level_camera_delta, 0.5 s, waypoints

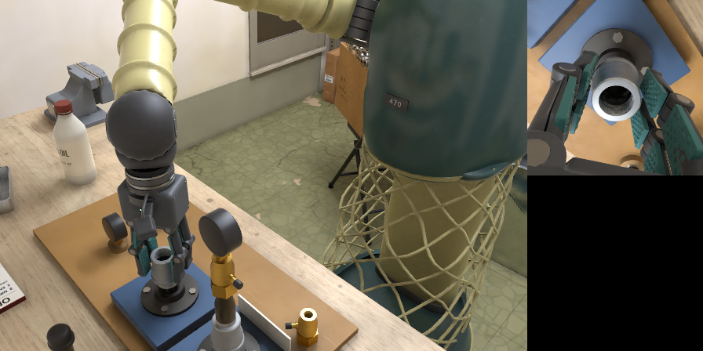R -150 509 521, 0 100 0, -97 0 25, 43. Base. Camera 620, 0 56 83, 100 0 0

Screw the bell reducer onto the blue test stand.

R501504500500511500490 B500500500
